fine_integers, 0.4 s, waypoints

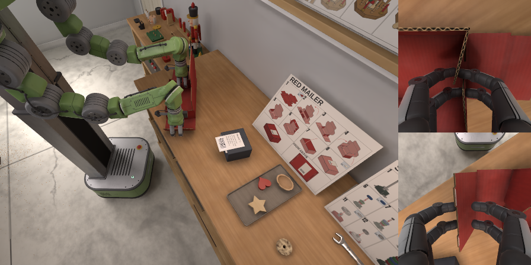R 554 -131 44, -1 0 -100, -2 100 0, 22, tips 18 -19 130, 18 19 130, -18 20 130, -18 -19 131. L 556 200 28, 1 -1 -100, 2 100 -1, 0, tips 19 -6 131, 18 -20 138, -18 -8 130, -18 8 128. Base. Camera 699 -710 870, -4 56 -82, 100 3 -4
55441,-13090,4407,258,-31360,74,2234,1848,-1931,13041,1842,1903,13031,-1842,1965,13015,-1842,-1900,13054,55618,20005,2761,248,31288,-117,0,1903,-584,13080,1842,-2038,13771,-1842,-767,12972,-1842,808,12801,0,0,0

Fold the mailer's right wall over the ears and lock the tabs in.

55536,-12058,2443,263,-31380,26,2245,1848,-1927,13039,1842,1962,13038,-1842,1957,13022,-1842,-1904,13047,55242,19754,902,314,31475,-14,0,1918,-1932,11923,1842,239,13001,-1842,1770,11140,-1842,-1623,11239,-3,3,3
